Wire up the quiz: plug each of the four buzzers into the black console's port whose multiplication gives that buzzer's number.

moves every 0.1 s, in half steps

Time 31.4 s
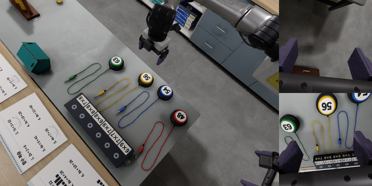C564 R529635359500600500570500429094e566602430 L602624249482595525563492577094e673614199

hold
B500497502
B500490506
B500480511
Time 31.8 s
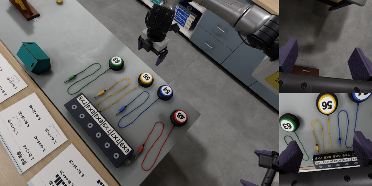C564 R527635359500600500571500430094e565602431 L601624250482595525562492578094e673614200

B500470517
B499460522
B498451527
B498444531
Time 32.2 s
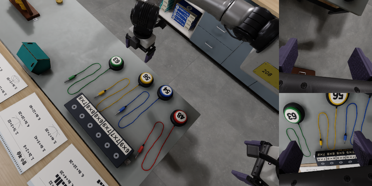C564 R513635361500600500576500434094e548602435 L595624258480595524557492582094e670614211

B496438535
B494434538
B492431539
B490430540
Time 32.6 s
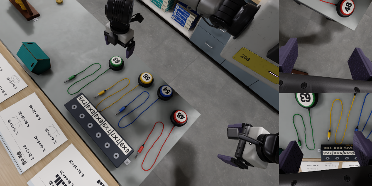C564 R492635364500600500582500443094e520602440 L584624270477595521548492588094e665614231

B488431539
B486433539
B485437537
B485442534
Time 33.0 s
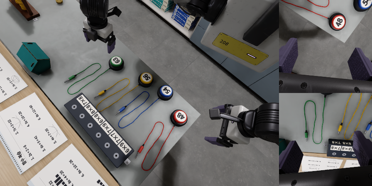C564 R473635367500600500588500453094e491602446 L575624284475595519538492592094e660614254

B485448530
B485456526
B487465521
B491474516
